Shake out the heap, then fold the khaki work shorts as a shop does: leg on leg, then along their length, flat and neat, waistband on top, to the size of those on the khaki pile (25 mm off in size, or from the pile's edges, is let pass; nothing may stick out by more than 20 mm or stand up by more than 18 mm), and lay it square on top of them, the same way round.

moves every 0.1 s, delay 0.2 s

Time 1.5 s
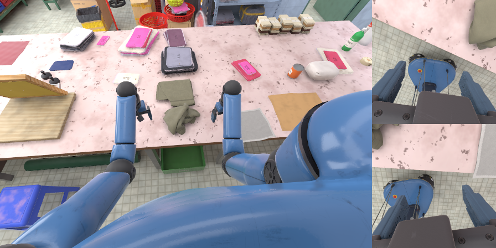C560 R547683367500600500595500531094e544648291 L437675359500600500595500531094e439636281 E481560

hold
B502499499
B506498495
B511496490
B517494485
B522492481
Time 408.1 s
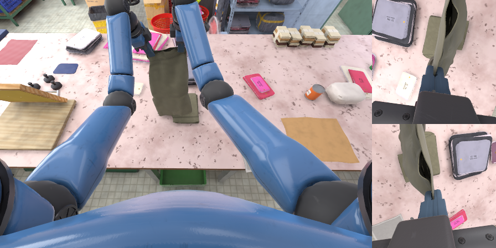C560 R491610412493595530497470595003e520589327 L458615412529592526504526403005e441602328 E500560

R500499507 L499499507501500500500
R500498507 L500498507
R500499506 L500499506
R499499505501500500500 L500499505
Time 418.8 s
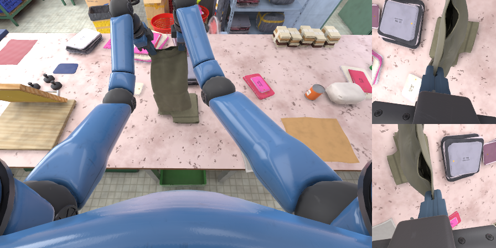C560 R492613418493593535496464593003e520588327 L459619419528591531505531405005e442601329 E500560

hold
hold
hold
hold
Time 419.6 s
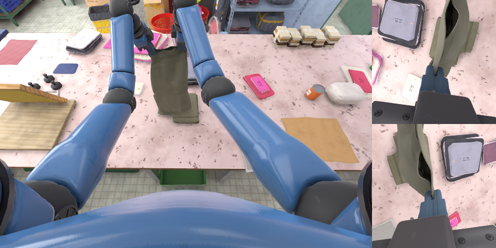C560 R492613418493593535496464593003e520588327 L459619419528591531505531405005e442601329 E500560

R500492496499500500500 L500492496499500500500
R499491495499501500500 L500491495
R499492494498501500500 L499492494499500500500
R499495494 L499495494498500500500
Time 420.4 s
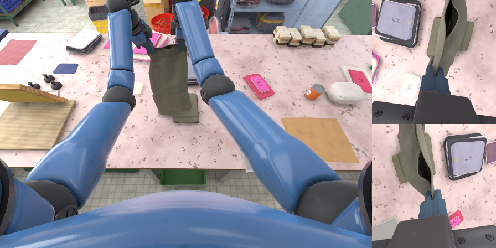C560 R491610415493594533496467594003e520588327 L458615415528592528504528404005e441601329 E500560

R500508502502500500500 L500507502
R500507503502499500500 L500507502502500500500
R501507502502499500500 L501507502502500501500
R503507501503500501500 L502506502502500501500
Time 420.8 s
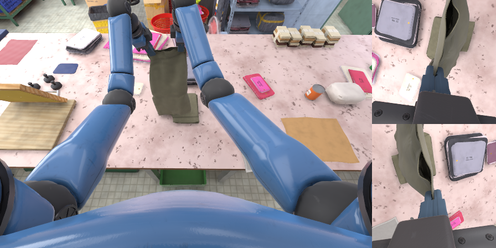C560 R491613416493594534496466594003e520590327 L458618416529591529505529404005e441603328 E500560

R504506502503500501500 L503504501503499501500
R505506502502500501500 L505504501503499501500
R505505502502500501500 L506504502502500501500
R505506502503499501500 L505504502502500501500
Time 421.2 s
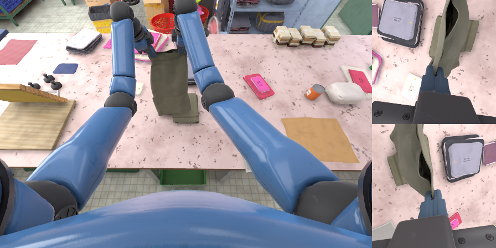C560 R492617417492592537496462593003e521594325 L459621417527590533505533406005e442606326 E500560

R505505502503499501500 L504504503503499501500
R505505503503500501500 L504504503503499501500
R505505503503500501500 L505503503503500501500
R505505503504499501500 L505503503504500501500
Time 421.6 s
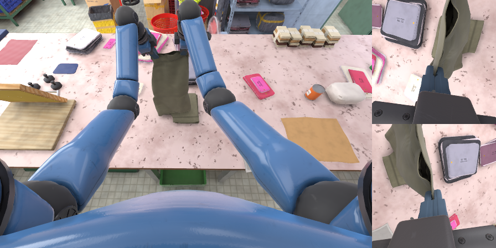C560 R495619418490591541496459591003e523599324 L461624418526589537505537407005e444607325 E500560

R505505504504499501500 L505503503
R505504504503500501500 L505504504503499500500
R505504504503500500500 L505503505504499501500
R505505505504500500500 L505504504504500501500
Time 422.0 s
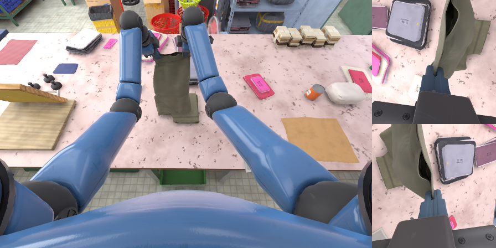C560 R497622420488588545496454589003e525602323 L463626420524588541505541409005e446609324 E500560

R505504505504500501500 L504504504504500500500
R504503504504499501500 L504503504504499500500
R504504504504499500500 L505502505505499501500
R505504505505500500500 L505503505505500501500
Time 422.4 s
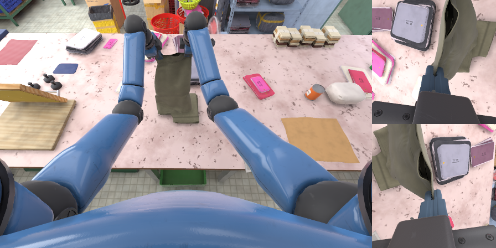C560 R499624423488586550496449586003e527605322 L465628423523586546505546411005e447611323 E500560

R505504505505500501500 L504503505504500500500
R505504505504499501500 L504503505504499500500
R504504506504499500500 L504503505505499501500
R504503506505500500500 L504503505505500501500
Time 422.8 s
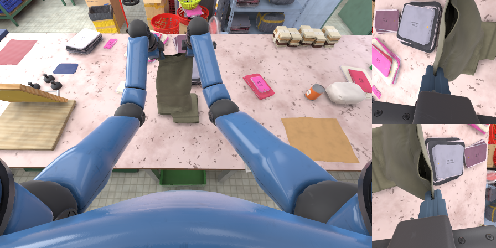C560 R501627425486582555496444583003e529608321 L467630425522583551505551414005e448613322 E500560

R504502505505500501500 L504502505504500500500
R503502504504499501500 L503502505504499500500
R502502503 L503502503
R502501502502500500500 L502501501502500500500
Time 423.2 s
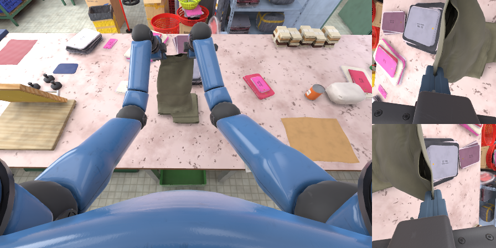C560 R503628427486579560496439579003e530610320 L469631427521580556505556417005e449614321 E500560

hold
L500499500
hold
hold
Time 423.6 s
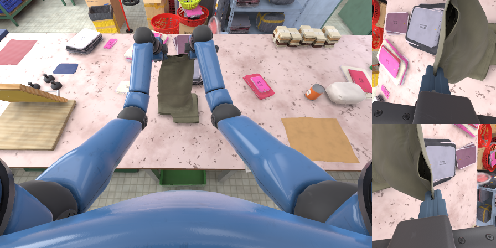C560 R503629429485577562495437578003e530611319 L470632429521579558506558419005e449615320 E500560

R500499500
hold
hold
hold
hold
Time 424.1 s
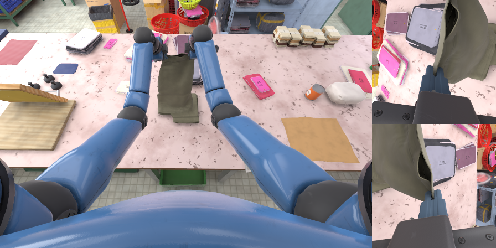C560 R503629429485577562495437578003e530611320 L470632429521579558506558419005e449615320 E500560

R500500499501500500500 L500500500501500500500
R501501500502500500500 L500501500502500500500
R501502501503500500500 L501502501503500500500
R502502502504500500500 L502502502504500500500
R502503503505499500500 L502502503505499500500
R502504503505499500500 L502503503506499500500
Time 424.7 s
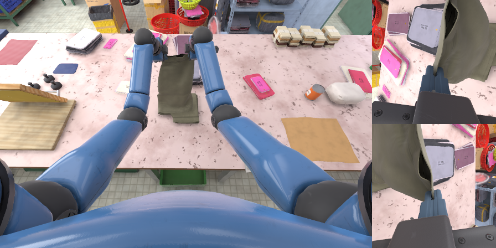C560 R504630429485575564495435576003e531613318 L470633429521577560506561421005e450616319 E500560

R502504503506500500500 L502504503506499501500
R502504503506500500500 L502504503506500501500
R502505503506499500500 L502504503506500500500
R502504503505499501500 L501504503506499500500
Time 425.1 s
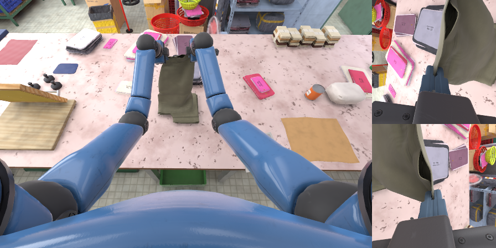C560 R504632431485570569495429570003e532616316 L471635431520572567506567426005e450619317 E500560

R502504503505500501500 L501503503505499500500
R501503502504500500500 L502503502504500500500
R501502501503500500500 L502502501503500500500
R500501501503500500500 L501501501503500500500
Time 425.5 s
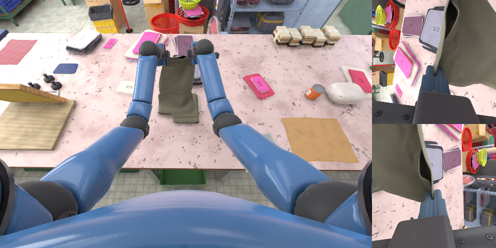C560 R505634433484565574495424565003e533619314 L472637433519567572507572431004e450622314 E500560

hold
L500499499
hold
hold
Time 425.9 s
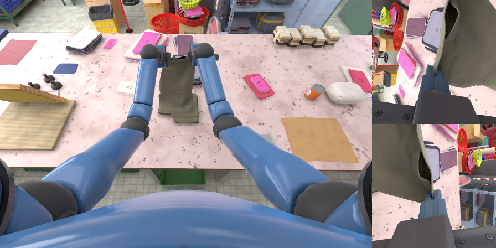C560 R505635433484563576495422563003e533620314 L472638433519565574506574433004e450622314 E500560

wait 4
Re500502501 L500498499e500502501
Re500504502 Le500504502
Re500506502 Le501506503
R501498500e500507503 L500498500e501507503
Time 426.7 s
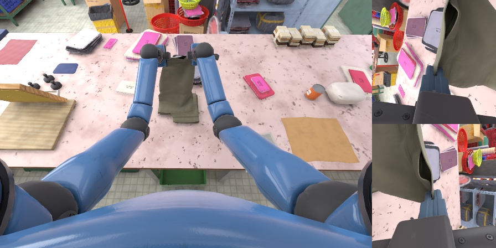C560 R505634433484563576495422563003e533619314 L472637433519565574506574433004e450622314 E500560

Re500508503 Le501508503
R500498499e499509503 Le501509504
Re499510504 Le501510504
Re499511505 Le501511505
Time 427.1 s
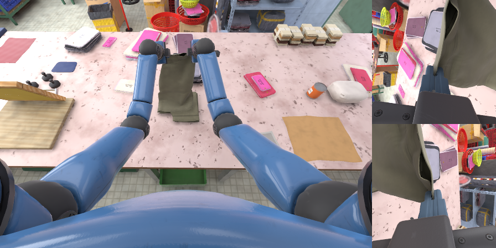C560 R506629433484563576495422563003e533618315 L472632433519565574506574433004e451621315 E500560

Re499511505 Le501512505
Re499511505 Le501512506
Re499511506 Le501512506
Re499511506 Le501512506
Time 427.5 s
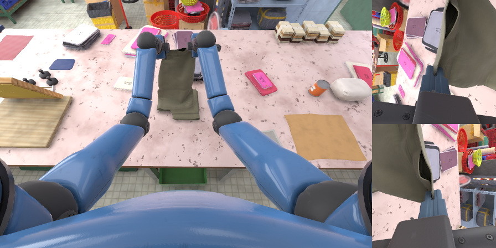C560 R505621433484563576495423563003e532615317 L472624433519565574506574433004e451618317 E500560

Re499511506 Le501511506
Re499510506 Le501511506
Re499510506 Le501510506
Re499510506 Le501510506
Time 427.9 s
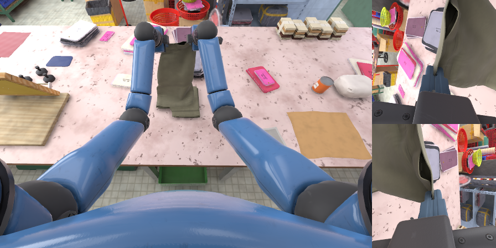C560 R505613433484563576495423563003e532612319 L472616433519565574506574433004e451615320 E500560

Re499509506 Le501510506
Re499509506 Le501509506
Re499509506 Le501509506
Re499509506 Le501509506
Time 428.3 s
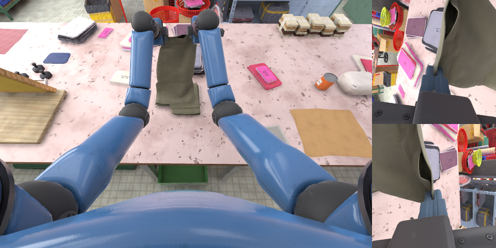C560 R505605433484563576495423563003e531608321 L472607433519565574506574433004e452611322 E500560

Re499508506 Le501509506
Re499508506 Le501508506
Re499508506 Le501508506
Re499508506 Le501508506
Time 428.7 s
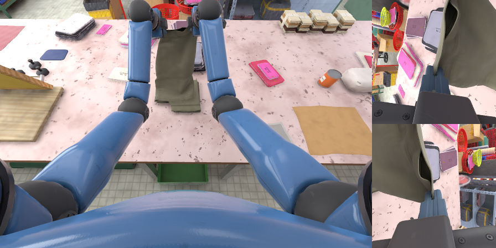C560 R505596433484563576495423563003e530604324 L472599433519565574506574433004e452607325 E500560

Re499507506 Le501508506
Re499507506 Le501508506
Re499506505 L500499499e501507505
R500500499e500505504 Le501505504
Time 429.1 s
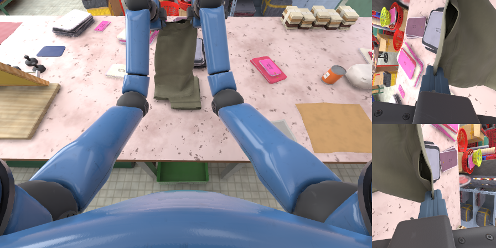C560 R505588433484563576495422563003e530599326 L472591433519565574506574433004e452602328 E500560

Re500503503 Le501503503
Re500503502 L500500499e501503502
Le500504501
hold
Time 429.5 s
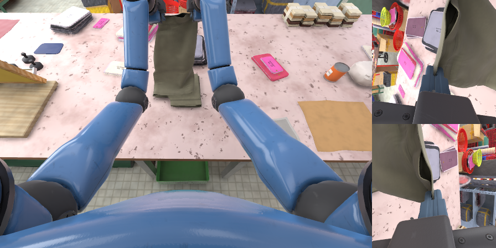C560 R505584433484563576495422563003e530596327 L472586433519565574506574433004e452599329 E500560

hold
hold
hold
hold
hold
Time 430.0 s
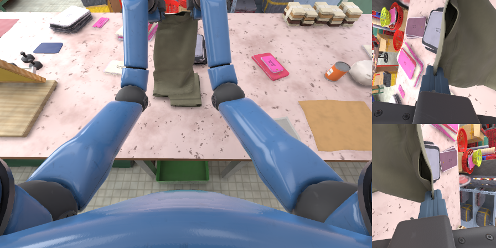C560 R505583433484563576495422563003e529595328 L472586433519565574506574433004e452599329 E500560

hold
R501501501 L501500501
R502502502501499500500 L502501502501500500500
R503503504502499500500 L503502504502499500500
R504504505503500501500 L503504505503499501500
R504506506503500501500 L504506506503500501500
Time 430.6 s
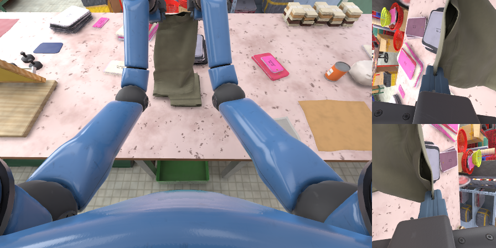C560 R506584435483562577494422562003e530596328 L473586434519564574507575434004e453599329 E500560

R504507507503500501500 L504506507504500501500
R505507507503500501500 L504506507504500501500
R505507507504499500500 L504506507503499500500
R505507507504499500500 L505506507503499500500
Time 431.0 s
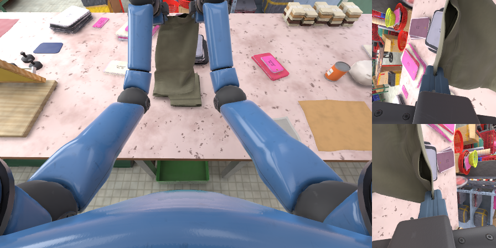C560 R508587437482559579495420559003e531597327 L474589437518561577506577437004e454600328 E500560

R505507507503500501500 L505507507504500501500
R504508506503500501500 L505506507504500501500
R504508506503500501500 L504506506504500501500
R505508507503500501500 L504507506
